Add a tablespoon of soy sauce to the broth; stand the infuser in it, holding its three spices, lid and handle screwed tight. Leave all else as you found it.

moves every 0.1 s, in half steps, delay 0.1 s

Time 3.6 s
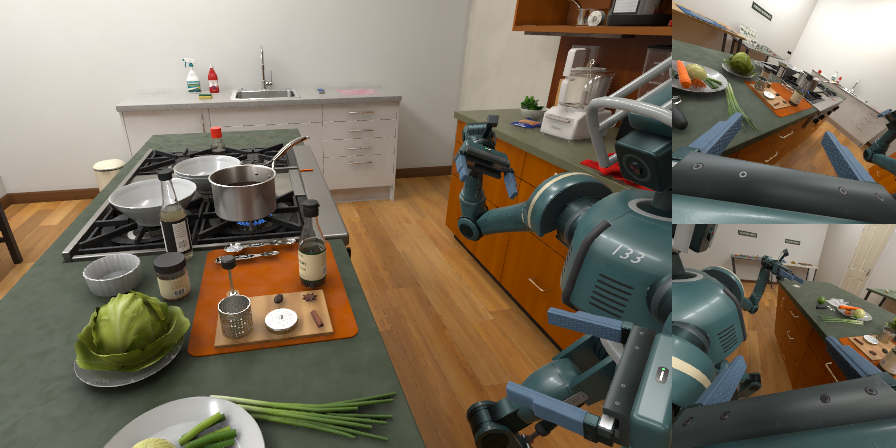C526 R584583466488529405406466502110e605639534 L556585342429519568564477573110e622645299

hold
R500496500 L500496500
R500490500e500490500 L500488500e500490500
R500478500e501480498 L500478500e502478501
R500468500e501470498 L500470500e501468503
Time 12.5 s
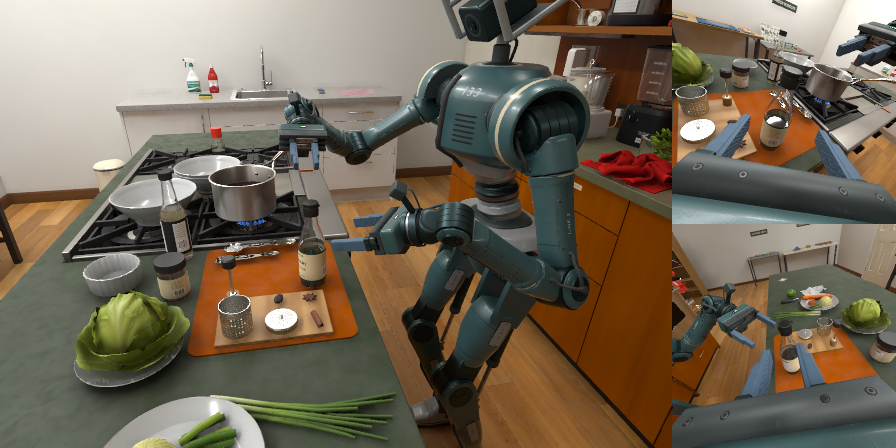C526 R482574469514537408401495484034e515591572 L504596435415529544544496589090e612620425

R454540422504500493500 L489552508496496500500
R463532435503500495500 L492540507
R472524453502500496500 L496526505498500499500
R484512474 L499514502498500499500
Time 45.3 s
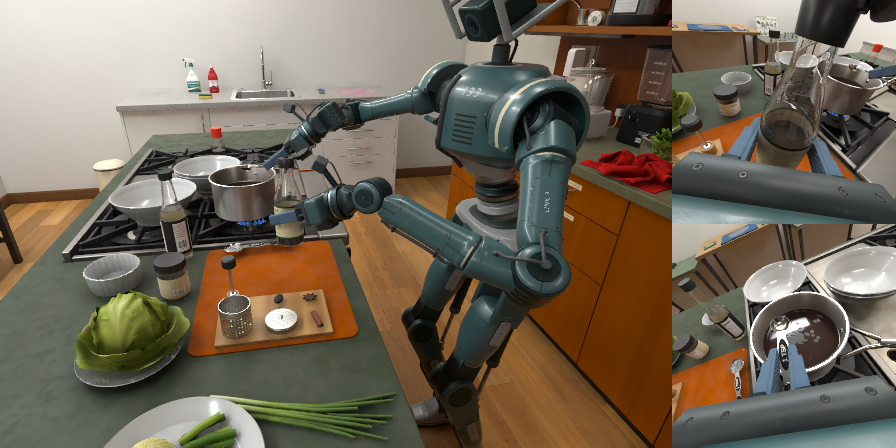C526 R452588519419558493497507600013e512570595 L471592450417537541547509588057e580593391

R490478406503492499500 L551554474516492503500
R489478395500490500500 L523574489
R488488392499490502500 L506574496
R488502392497490501500 L501560498
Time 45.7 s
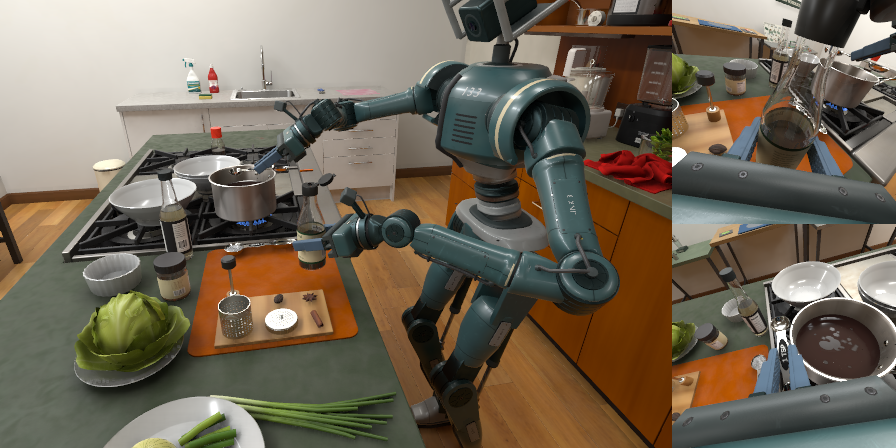C526 R449584498420559489485499599013e506567579 L483605444414530540542499591057e597595389

R491528400498492499500 L500546500
R492552412499492502500 L502534501501500498500
R493576428499494502500 L502518501
R495592442498494499500
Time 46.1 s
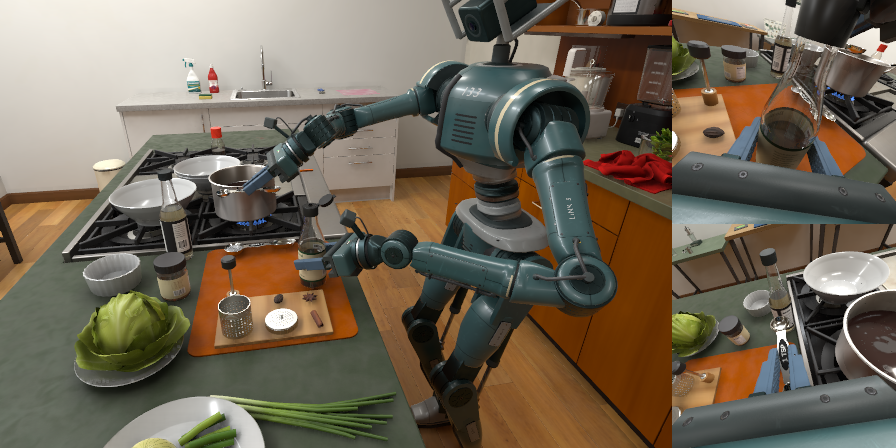C526 R446592476420558484479499598013e504568560 L483614443414530540542499591057e599598391

R495598451
R496600458497496501500
R499598470
R501590485500498500500
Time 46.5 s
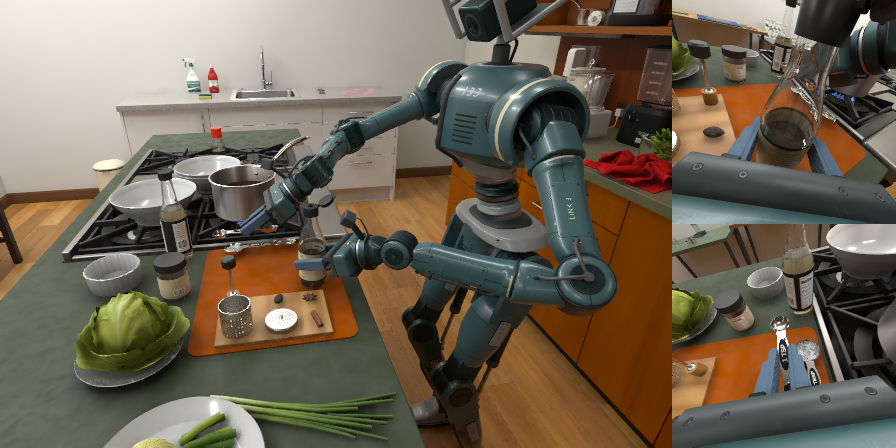C526 R445613466421558481477500597013e508576549 L483614443414530540542499591057e599598391

R500570496
R500548500
R499524502
R502508501
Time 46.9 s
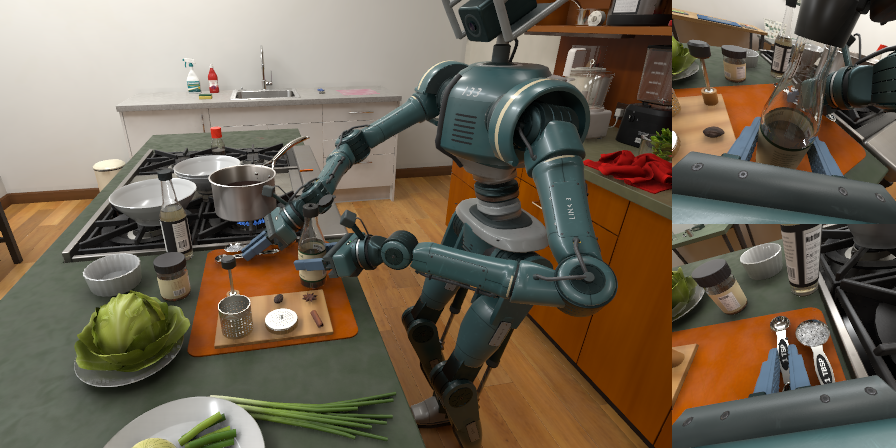C526 R445626465421558481476500597013e512583546 L483614443414530540542499591057e599598391

hold
hold
hold
R498500499500500500517
